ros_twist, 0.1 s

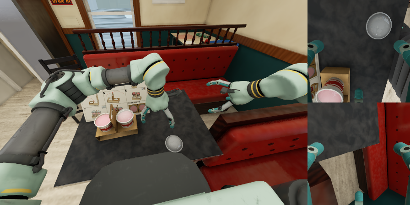R 417 -382 230, 62 16 -77, 67 -61 42, 132, tips 0 -74 147, 64 37 147, -64 37 147. L 390 -91 184, 2 -11 -99, -81 -58 5, 132, tips 0 74 146, 64 -37 147, -64 -37 147. Base. Camera 105 -17 567, 70 -12 -71, -17 -99 0

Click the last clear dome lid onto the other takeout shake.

right_twist: {linear: {x: 0.000, y: 0.000, z: 0.000}, angular: {x: 0.00, y: 0.00, z: 0.00}}
right_gripper: {position: 0.133}
right_thumb: {thumb_x: 0.000, thumb_y: 0.000, thumb_z: 0.000}
right_index: {index_x: 0.000, index_y: 0.000, index_z: 0.000}
right_middle: {middle_x: 0.000, middle_y: 0.000, middle_z: 0.000}
left_twist: {linear: {x: -0.150, y: -0.134, z: -0.119}, angular: {x: 0.18, y: 0.00, z: -0.08}}
left_gripper: {position: 0.132}
left_thumb: {thumb_x: 0.000, thumb_y: 0.000, thumb_z: 0.000}
left_index: {index_x: 0.000, index_y: 0.000, index_z: 0.000}
left_middle: {middle_x: 0.000, middle_y: 0.000, middle_z: 0.000}
cmd_vel: {linear: {x: 0.000, y: 0.000}, angular: {z: 0.00}}
